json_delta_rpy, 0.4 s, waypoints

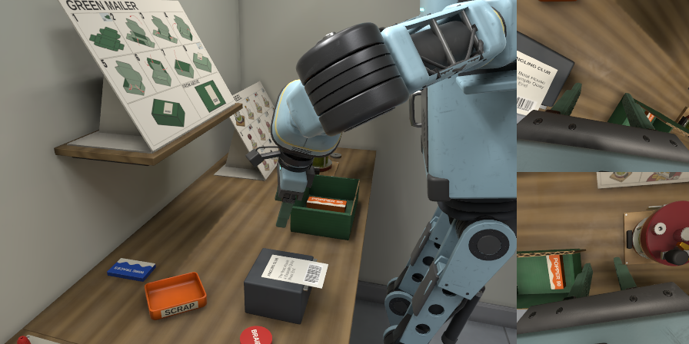R 331 -212 884, 26 0 -97, 17 -98 4, 40. L 349 233 889, 26 -16 -95, 30 -92 24, 75. Base. Camera 147 972 1286, 30 -88 -38, -95 -32 -2

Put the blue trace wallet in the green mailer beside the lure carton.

{"right": {"position": {"x": 0.0, "y": -0.1, "z": -0.2}}, "left": {"position": {"x": 58.9, "y": 52.8, "z": -14.6}, "rotation": {"roll": -3.7, "pitch": -5.9, "yaw": 4.9}}, "base": {"forward": -0.1, "left": 0.0, "turn_left": 0.0}}
